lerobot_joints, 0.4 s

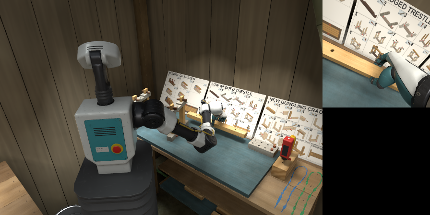R joints 15 45 79 31 -59 44, 507 -570 94, 18 18 -97, 72 -70 0, 34, tips 15 22 124, 24 71 125, 6 71 125, -10 41 57, -22 41 52. Torso joints 421. Base. Camera -856 -235 960, 88 1 -47, -2 -100 -7
{"j1.pos": 14.6, "j2.pos": 45.3, "j3.pos": 78.8, "j4.pos": 30.7, "j5.pos": -58.7, "j6.pos": 44.2, "grip.pos": 35, "thumb_x.pos": 15.2, "thumb_y.pos": 22.1, "thumb_z.pos": 124.3, "index_x.pos": 24.0, "index_y.pos": 70.7, "index_z.pos": 125.1, "middle_x.pos": 5.9, "middle_y.pos": 70.9, "middle_z.pos": 125.1, "ring_x.pos": -9.9, "ring_y.pos": 40.9, "ring_z.pos": 57.2, "little_x.pos": -21.7, "little_y.pos": 40.8, "little_z.pos": 51.8, "t1.pos": 421.3, "forward.pos": 0.0, "left.pos": 0.0, "turn_left.pos": 0.0}

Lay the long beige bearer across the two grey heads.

{"j1.pos": 28.7, "j2.pos": 47.1, "j3.pos": 85.4, "j4.pos": 32.1, "j5.pos": -77.7, "j6.pos": 42.7, "grip.pos": 20, "thumb_x.pos": 19.2, "thumb_y.pos": 58.9, "thumb_z.pos": 110.2, "index_x.pos": 21.7, "index_y.pos": 50.8, "index_z.pos": 119.2, "middle_x.pos": 5.3, "middle_y.pos": 52.0, "middle_z.pos": 118.0, "ring_x.pos": -9.9, "ring_y.pos": 43.5, "ring_z.pos": 55.5, "little_x.pos": -21.7, "little_y.pos": 41.7, "little_z.pos": 50.9, "t1.pos": 421.4, "forward.pos": -0.1, "left.pos": 0.0, "turn_left.pos": 0.0}
